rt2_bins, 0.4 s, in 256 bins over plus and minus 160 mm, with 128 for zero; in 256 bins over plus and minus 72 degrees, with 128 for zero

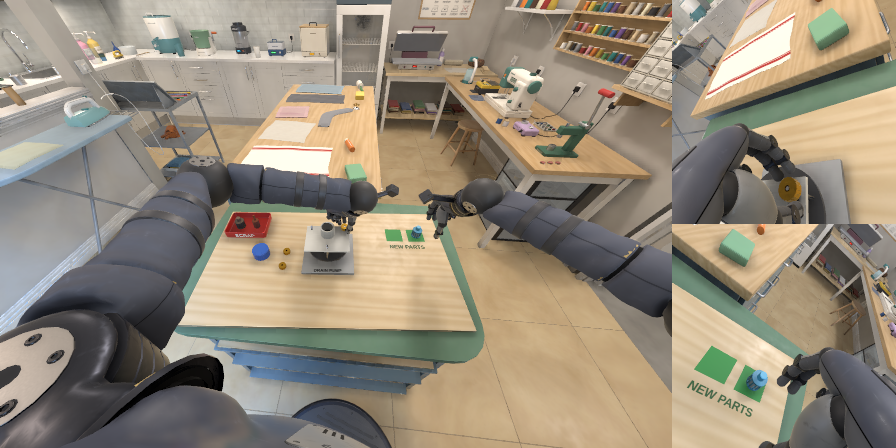R 667 -68 163, 0 0 -100, 97 26 0, 59, tips 14 9 124, 24 84 126, 6 83 125, -10 40 66, -21 39 59. L 591 188 136, 1 -1 -100, -69 -73 0, 28, tips 14 -25 124, 24 -68 125, 6 -68 125, -10 -40 66, -21 -39 60. Base. Head 22 46. Camera 125 30 646, 65 26 -72, 38 -93 0

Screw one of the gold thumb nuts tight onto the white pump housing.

0 128 128 128 128 128 128 99 128 128 128 128 128 128 128 128 128 128 128 128 128 128 128 128 128 126 128 128 148 180 128 128 128 128 128 128 128 128 128 128 128 128 128 128 128 128 128 128 128 128
